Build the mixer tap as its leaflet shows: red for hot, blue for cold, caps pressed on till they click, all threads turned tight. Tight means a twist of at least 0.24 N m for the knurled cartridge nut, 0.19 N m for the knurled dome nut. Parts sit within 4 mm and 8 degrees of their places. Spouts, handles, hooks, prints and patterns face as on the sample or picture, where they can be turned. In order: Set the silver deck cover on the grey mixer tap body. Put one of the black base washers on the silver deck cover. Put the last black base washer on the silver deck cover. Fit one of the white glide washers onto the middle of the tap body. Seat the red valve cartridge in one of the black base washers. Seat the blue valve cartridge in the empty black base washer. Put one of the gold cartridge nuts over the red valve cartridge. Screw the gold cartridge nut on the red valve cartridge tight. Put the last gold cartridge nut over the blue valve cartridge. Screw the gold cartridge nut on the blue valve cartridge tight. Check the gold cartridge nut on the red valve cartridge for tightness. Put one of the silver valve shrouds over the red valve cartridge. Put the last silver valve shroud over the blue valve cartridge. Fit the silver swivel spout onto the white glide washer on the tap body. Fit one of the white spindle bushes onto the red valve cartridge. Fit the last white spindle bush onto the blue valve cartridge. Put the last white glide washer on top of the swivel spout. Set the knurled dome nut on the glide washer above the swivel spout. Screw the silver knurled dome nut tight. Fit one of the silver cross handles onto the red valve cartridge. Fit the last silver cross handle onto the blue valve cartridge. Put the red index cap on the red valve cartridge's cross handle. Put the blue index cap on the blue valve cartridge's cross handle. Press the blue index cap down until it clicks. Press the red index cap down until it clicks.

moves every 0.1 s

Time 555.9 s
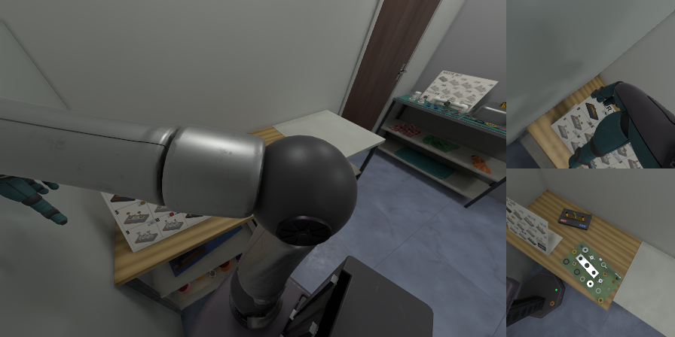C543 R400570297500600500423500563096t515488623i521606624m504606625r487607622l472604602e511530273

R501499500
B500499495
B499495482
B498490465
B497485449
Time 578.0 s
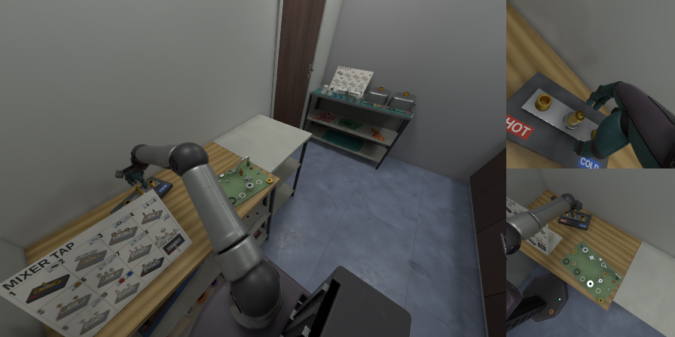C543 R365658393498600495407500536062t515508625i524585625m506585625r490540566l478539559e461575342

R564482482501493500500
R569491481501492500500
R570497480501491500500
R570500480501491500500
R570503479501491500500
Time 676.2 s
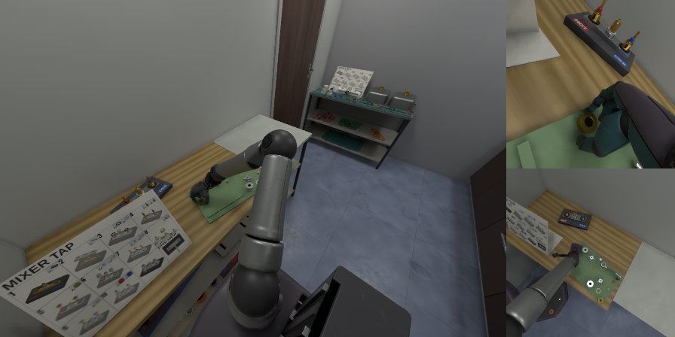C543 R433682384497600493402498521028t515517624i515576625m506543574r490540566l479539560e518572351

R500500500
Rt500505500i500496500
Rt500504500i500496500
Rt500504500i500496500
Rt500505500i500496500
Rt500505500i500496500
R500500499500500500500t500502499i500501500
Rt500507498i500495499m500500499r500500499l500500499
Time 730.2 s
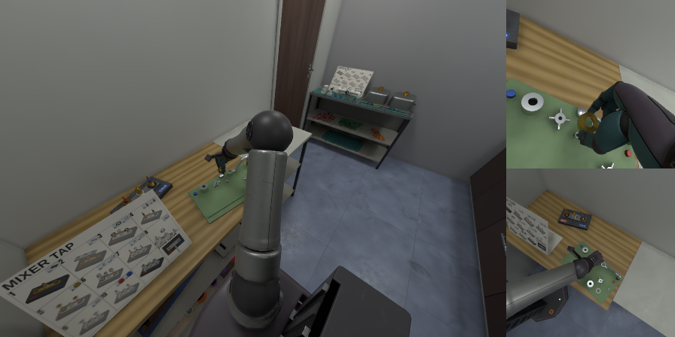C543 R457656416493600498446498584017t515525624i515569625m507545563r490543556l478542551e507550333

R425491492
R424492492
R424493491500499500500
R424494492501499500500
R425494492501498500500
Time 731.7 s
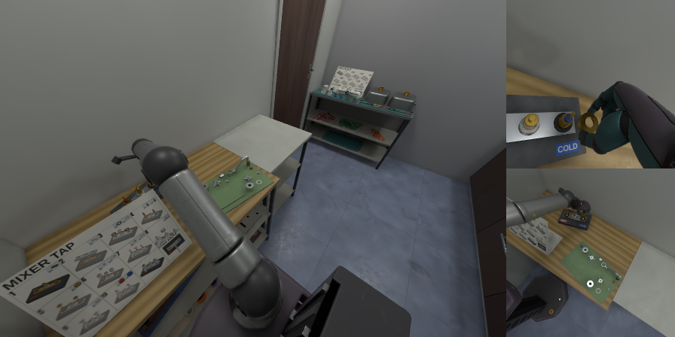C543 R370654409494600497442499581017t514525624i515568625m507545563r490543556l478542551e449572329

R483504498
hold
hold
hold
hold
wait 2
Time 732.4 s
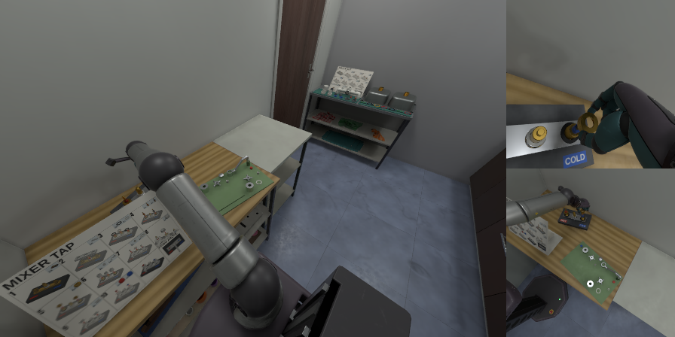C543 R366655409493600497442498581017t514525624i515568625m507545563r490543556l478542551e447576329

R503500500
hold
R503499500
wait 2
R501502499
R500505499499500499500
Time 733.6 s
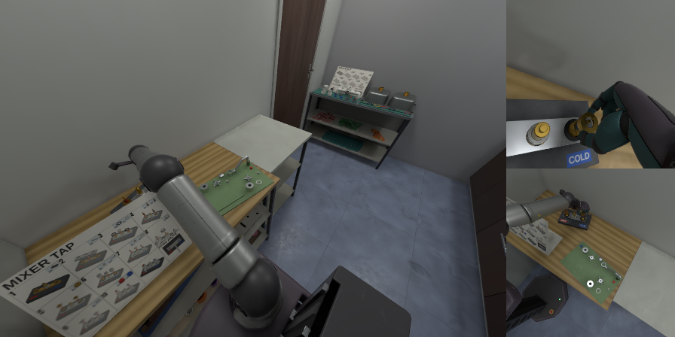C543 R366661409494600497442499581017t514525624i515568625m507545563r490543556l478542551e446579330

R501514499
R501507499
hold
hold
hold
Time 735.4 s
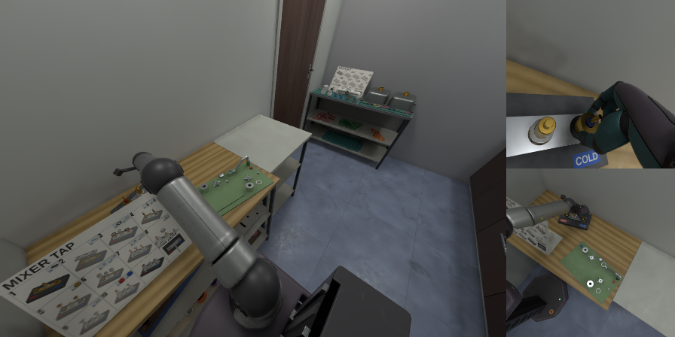C543 R365669409493600497442498581017t514524624i515568625m507545563r490543556l478542551e444582331

Rt499495500i501505500m500500503r500499502l500499502
Rt494497500i506503500r500499502
Rt487501500i513499500m500500502r500499502l501499502
Rt483507500i516493500m500500502r500500502
Rt486509500i513492500l501500502
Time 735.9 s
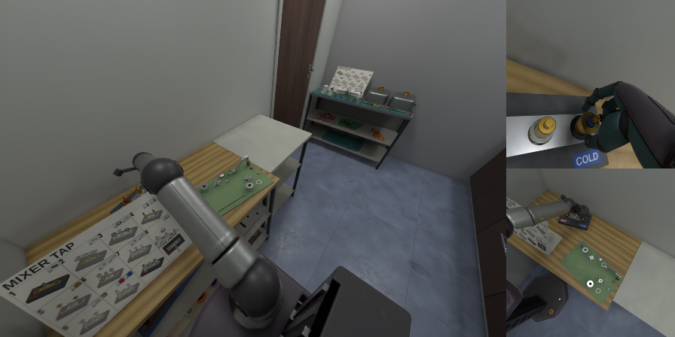C543 R366669409493600497442498581017t498524625i530568625m507545567r490542560l479540554e444582331

Rt495510500i504491500m500500502r500500501
Rt505512500i497489498r500500501
Rt510513500i492487497
Rt512509500i494491497m500500501r500500501
Ri494493498
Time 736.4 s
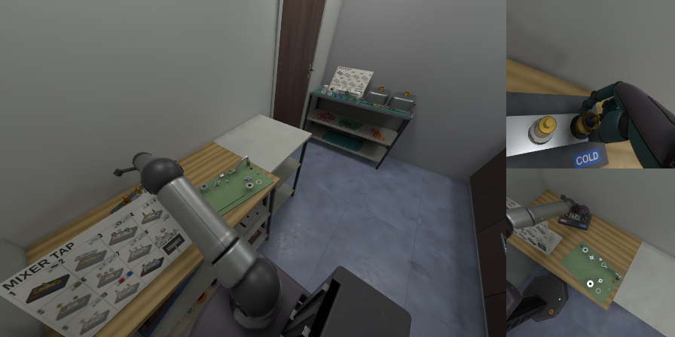C543 R366669409493600497442498581007t498530625i530560625m507545568r490542561l479541555e444582331

Rt512508499i494493497l500500501
Rt513509499i494493497m500500501
Rt513510498i493493496
Rt514511497i493493496
Rt514512497i493492497
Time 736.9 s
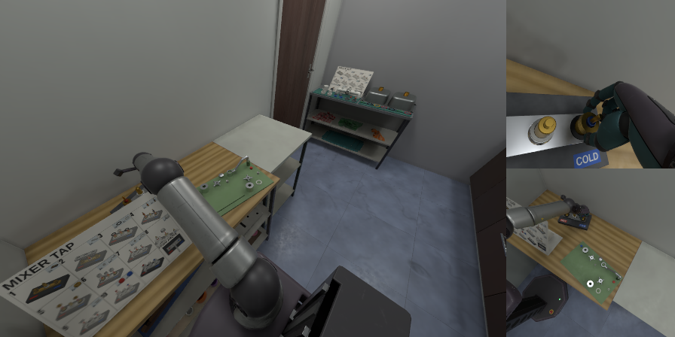C543 R366669409493600497442498581015t506525625i523565625m507545569r490542561l479541556e444582331

Rt513513497i494490497
Rt511514497i495489497
Rt504501499i495502500
Rt502498499i498504500
Rt501497499i500505500
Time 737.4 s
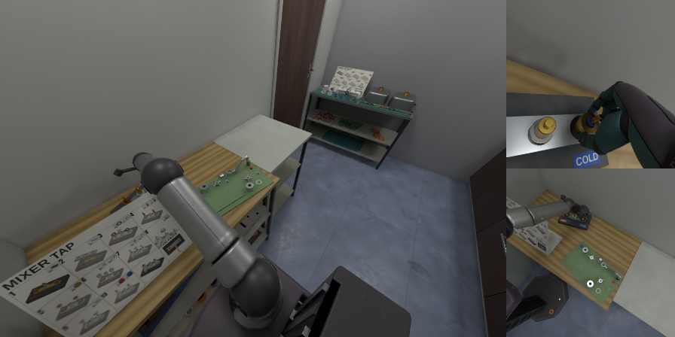C543 R366669408493600497442498581021t513522624i515570625m507545569r490542561l479541556e444582331

Rt497498500i503503500
Rt490500500i510500500
Rt484505500i515495500
Rt484509500i515492500
Rt491510500i508491500
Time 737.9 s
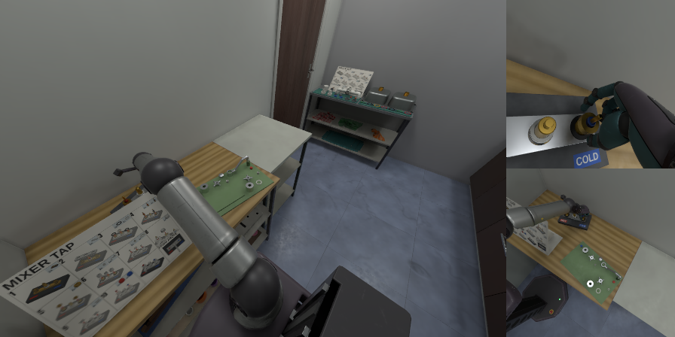C543 R366669409493600497442498581014t496526624i532566626m507545570r490542561l479541556e444582331

Rt501511500i500490499
Rt509513500i494488497
Rt511513499i493488496
Rt512508500i494492497
Rt512507500i494493497
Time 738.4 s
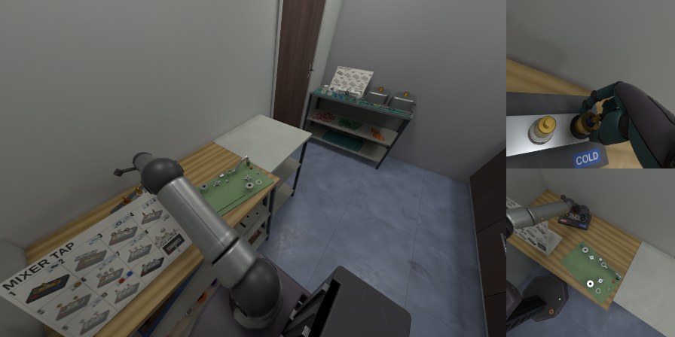C543 R366669409493600497442498581007t498530624i530560625m507545570r490542561l479541556e444582331

Rt513507499i493493497
Rt514509499i493493497
Rt514509498i492493497
Rt514511497i492492496
Rt513512497i493490497
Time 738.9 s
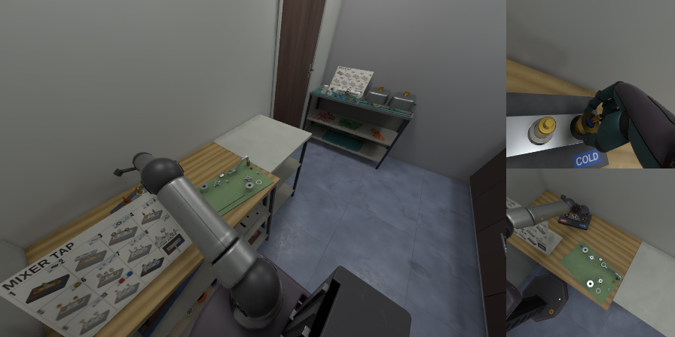C543 R366669409493600497442498581016t507525625i520566625m507545569r490542561l479541556e444582331

Rt512513497i495489497
Rt510514497
Rt503499500i498502500
Rt501496499i500505500
Rt499497499i502505500
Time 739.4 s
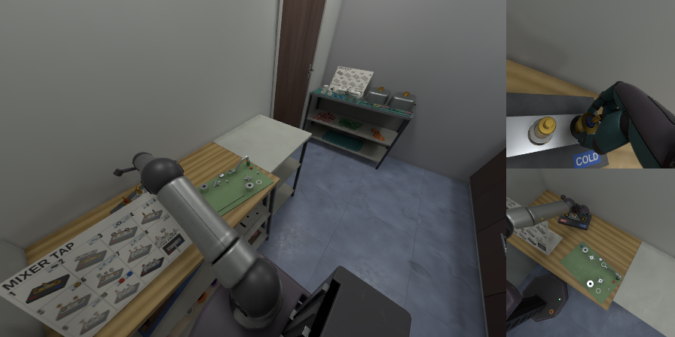C543 R366669409493600498442498581021t514522625i515570625m507545569r490542561l479541556e444582331

Rt493499500i507502500
Rt486503500i514497500
Rt483508500i516492500
Rt488510499i511491499
Rt497510500i502491499
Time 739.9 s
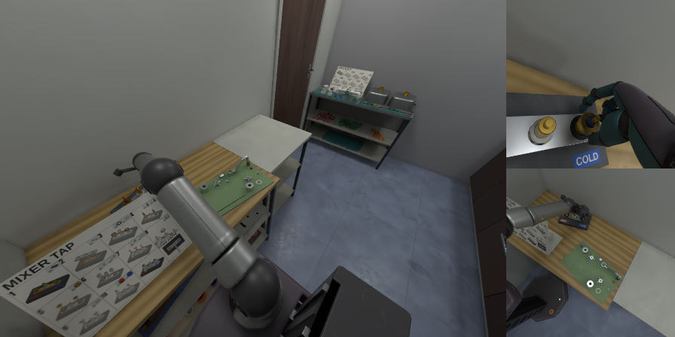C543 R366669409493600497442498581011t495528624i533564625m507545570r490542561l479541556e444582331

Rt506512500i495489498
Rt511513499i493488497
Rt512509500i495492498
Ri495493498
Rt512508499i494493497
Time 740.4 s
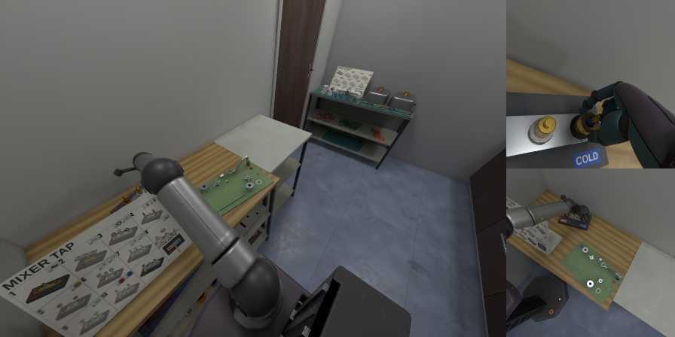C543 R366669409493600497442498581008t499529625i529560625m507545570r490542561l479541556e444582331

Rt513509499i493493497
Rt514509498i493493497
Rt514511498i492492497
Rt514512497i493491497
Rt512513496i494490496
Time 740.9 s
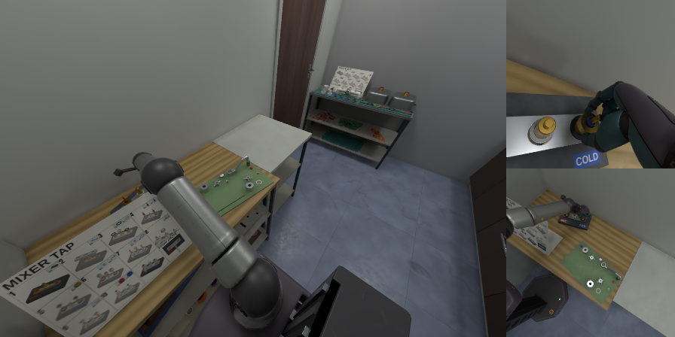C543 R366669409493600497442498581017t509524625i519566626m507545570r490542561l479541556e444582331

Rt510514496i496489496
Rt504500499i497502499
Rt502497499i499505500
Rt500497500i500505501
Rt495498500i504503500
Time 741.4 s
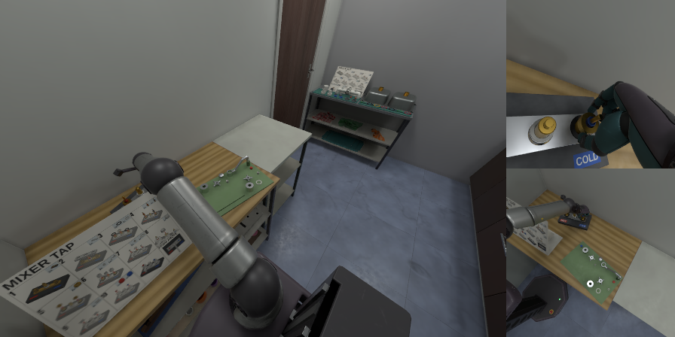C543 R365669409493600497442498581023t514520624i515572625m507545570r490542561l479541556e444582331

Rt488502500i511499500
Rt484507500i516494500
Rt485509500i514491500
Rt493509500i506491500
Rt503511500i498490498
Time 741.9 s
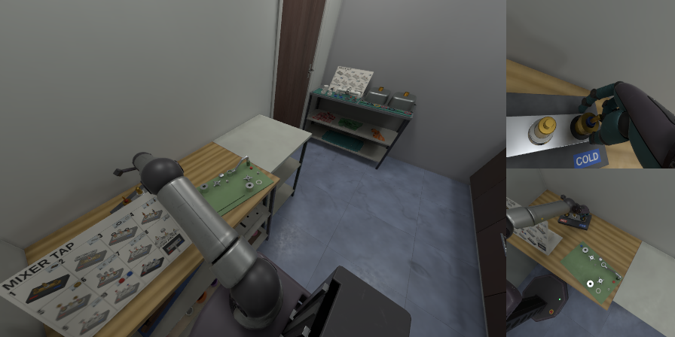C543 R366669409493600497442498581011t494528624i533564625m507545570r490542561l479541556e444582331

Rt510513500i493488497
Rt513510500
Rt512508500i495492498
Ri494493497
Rt512508499i493493497
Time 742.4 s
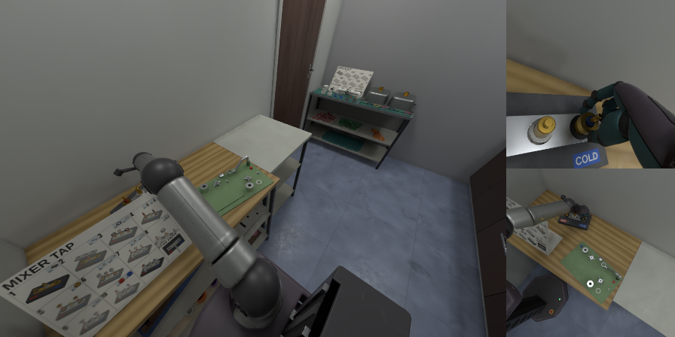C543 R366669409493600497442498581009t499529625i529561625m507545570r490542561l479541556e444582331

Rt513509498i492493496
Rt514510498i492492497
Rt514511497i493491497
R501499499t513513497i494490497
Rt512514497i496489497
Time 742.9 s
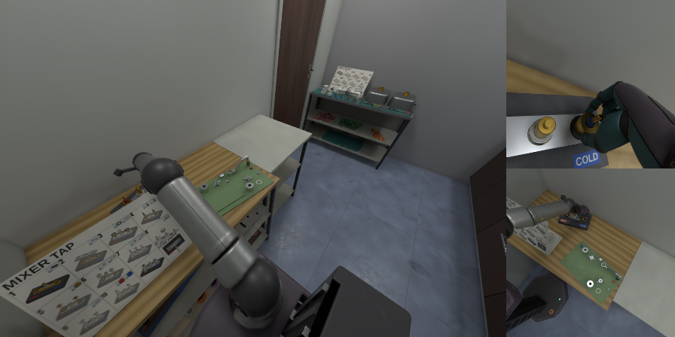C543 R366669409493600497442498581017t510524625i518567625m507545569r490542561l479541556e444582331

Rt505501500i496501500
Rt503498499i498503500
Rt501496499i499505500
Rt499497499i502503499
Rt492500500i509501500
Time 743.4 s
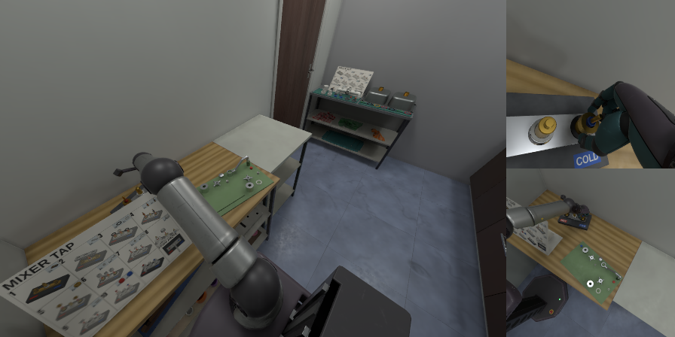C543 R366669408493600497442498581023t512520624i516572625m507545570r490542561l479541556e444582331

Rt485505500i515496500
Rt483509500i515492500
Rt489509500i509491500
Rt499510500i501490499
Rt508513500i495488498
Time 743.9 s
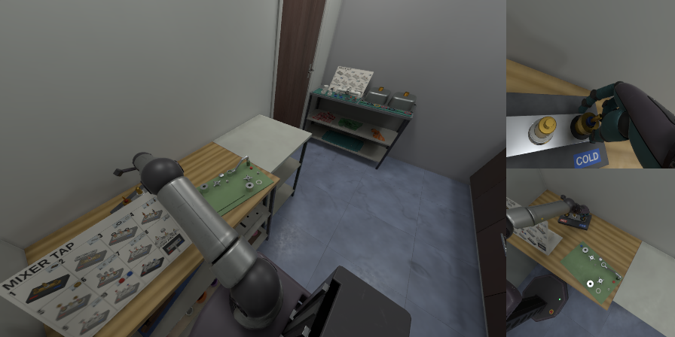C543 R366669408493600497442498581007t495530624i532560625m507545569r490542561l479541556e444582331

Rt511513499i493488496
Rt512509500i494492497
Rt512508500i494493497
Rt513508499i494493497
Rt513509499i493493497
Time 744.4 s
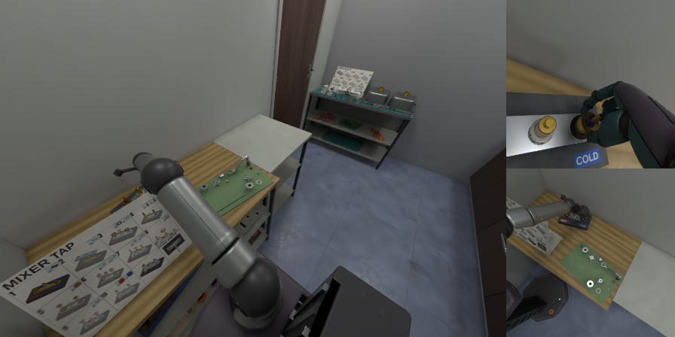C543 R366669408493600497442498581009t499529625i529561625m507545569r490542561l479541556e444582331

Rt513509498i492493497
Rt514511497i492492496
Rt513512497i493491497
Rt512513497i495490497
R501499499t509514496
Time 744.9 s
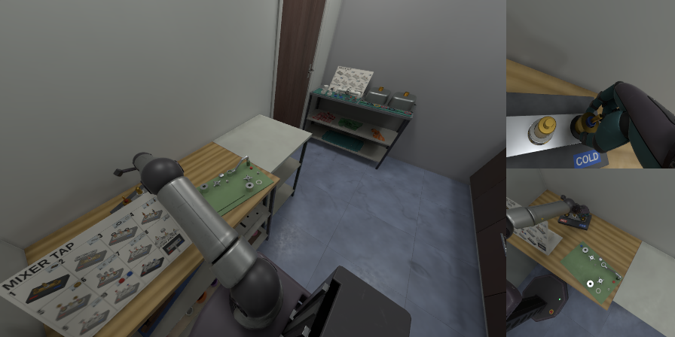C543 R366669409493600497442498581017t511524625i518567625m507545569r490542561l479541556e444582331

Rt503500499i497502500
Rt501496499i498505500
Rt500496500i500505500
Rt494498500i505502500
Rt487503500i513498500
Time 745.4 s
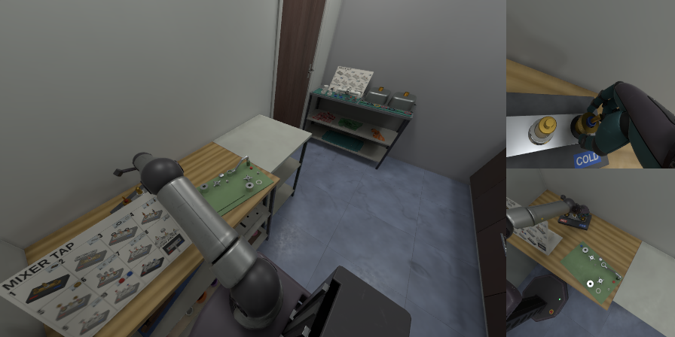C543 R366669408493600497442498581024t510520625i519572625m507545570r490542561l479541556e444582331

Rt483508500i516493500
Rt486509500i513492500
Rt495510500i504491499
Rt505512500i497489498
Rt510513500i492487497
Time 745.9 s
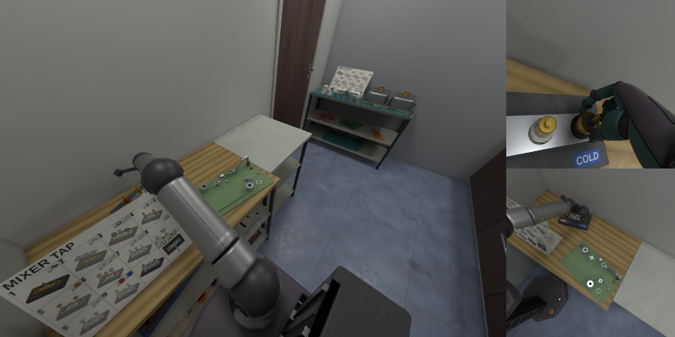C543 R366669408493600497442498581007t496530625i531560625m507545569r490542561l479541556e444582331

Rt512509501i494491498
Rt512508500
Rt512508499i494493497
Rt512509498i493493496
Rt513510497i493493496
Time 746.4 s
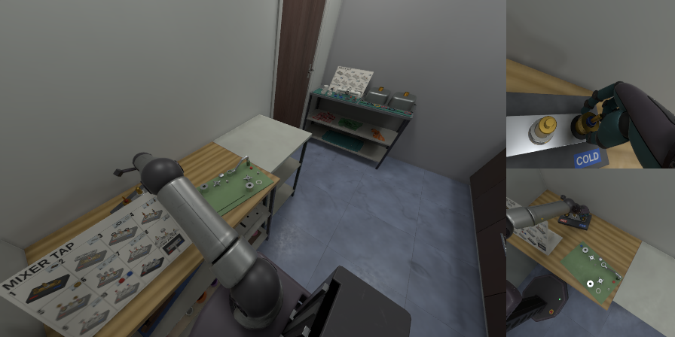C543 R366669408493600497442498581012t501527625i526563625m507545569r490542561l479541556e444582331

Rt514511497i493492496
R501499500t513512497i493492497
Rt512513497i493490497
Rt510514497i495489497
Rt504501499i496501500
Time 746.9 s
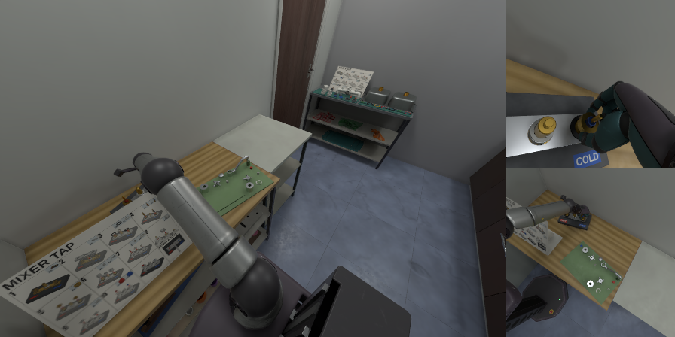C543 R366669409493600497442498581017t513523625i516567625m507545569r490542561l479541556e444582331

Rt502498499i499504500
Rt501497499i500505500
Rt497498500i503503500
Rt490500500i510500500
Rt483505500i515495500
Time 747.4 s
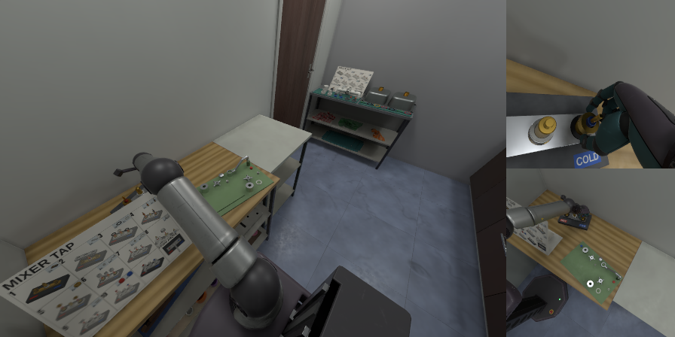C543 R366669409493600497442498581023t510520624i519572625m507545569r490542561l479541556e444582331

Rt484509500i515492500
Rt491510500i508491500
Rt502511500i500490499
Rt509513500i494488497
Rt511513499i493488496
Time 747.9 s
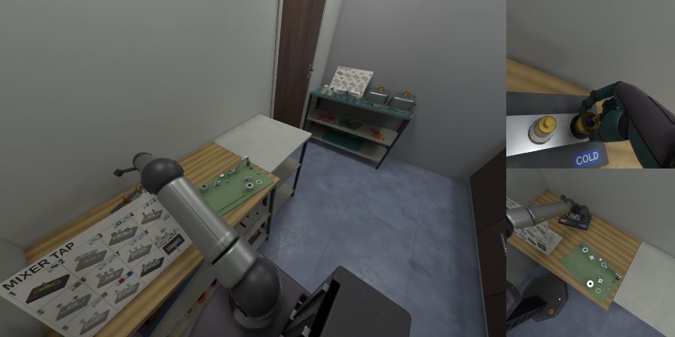C543 R366669409493600497442498581006t497531625i531559625m507545569r490542561l479541556e444582331

Rt512508500i494492497
Ri494493497
Rt513507499i493493497
Rt514509499i493493497
Rt514509498i492493497
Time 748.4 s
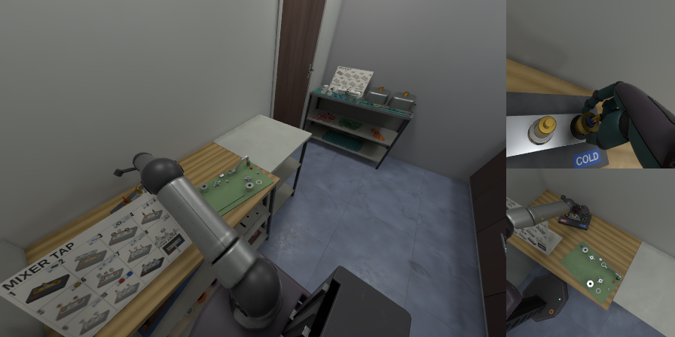C543 R366669409493600497442498581012t502527625i526564625m507545569r490542561l479541556e444582331

Rt514511497i492492496
Rt513512497i493490497
Rt512513497i495489497
hold
Rt503499499i498502500
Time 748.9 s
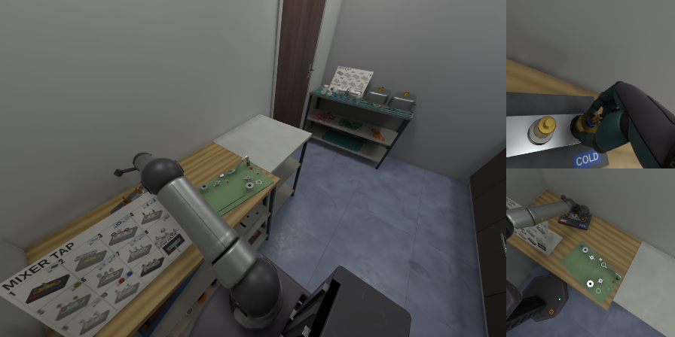C543 R366669409493600498442498581018t514523625i515568625m507545569r490542561l479541556e444582331

Rt501496499i500505500
Rt498497499i501505500
Rt492499500i507502500
Rt486503500i514497500
Rt483508500i516492500
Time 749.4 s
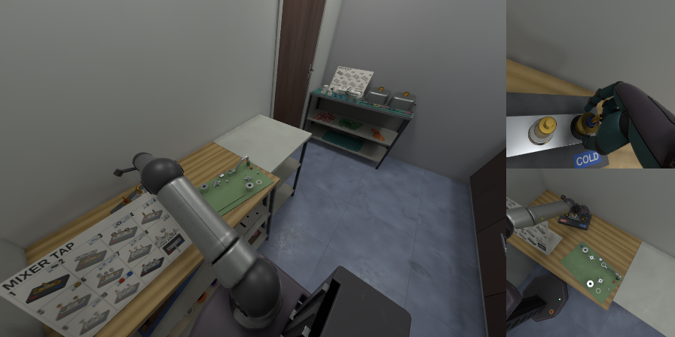C543 R366669409493600497442498581021t503522624i526571626m507545570r490542561l479541556e444582331

Rt488510500i511491500
Rt498510500i503491499
Rt507512500i496489498
Rt511513500i493487497
Rt512509500i494492497
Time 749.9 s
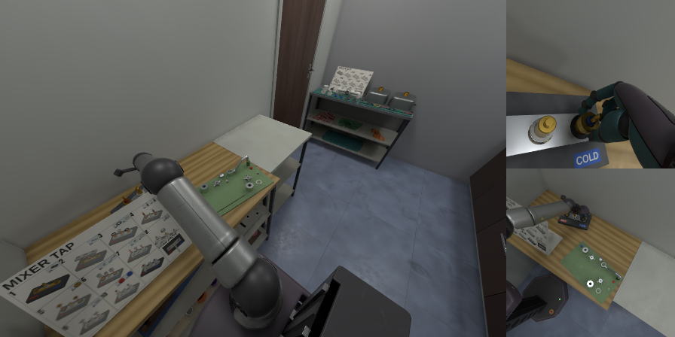C543 R366669409493600497442498581006t497531625i531559625m507545570r490542561l479541556e444582331

Ri494493497
Rt512508499i493493497
Rt512509498i493493497
Rt514510498i493493497
Rt514511497i493492496
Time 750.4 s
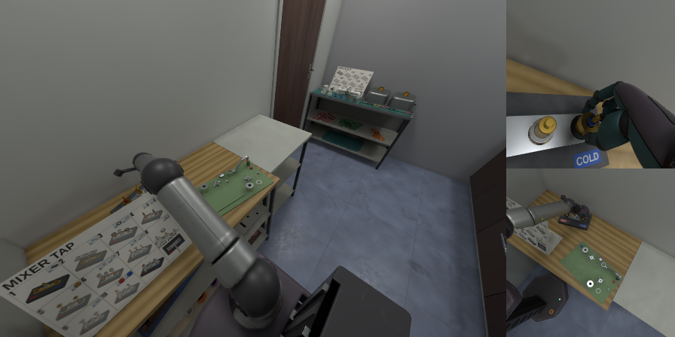C543 R366669409493600497442498581013t503526625i525563625m507545569r490542561l479541556e444582331

Rt514512497i493491497
R501499499t512513497i494490497
Rt510514497i496489497
Rt503500500i496502500
Rt501497499i498505500
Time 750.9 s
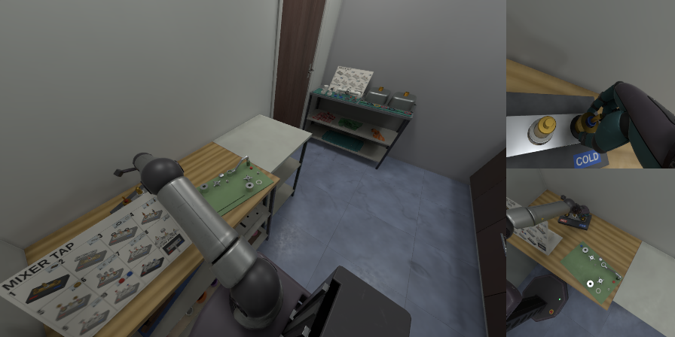C543 R366669408493600498442498581019t513522625i515569625m507545569r490542561l479541556e444582331

Rt501497499i500505500
Rt496498500i505503500
Rt488501500i511499500
Rt483506500i515494500
Rt485509499i514491499
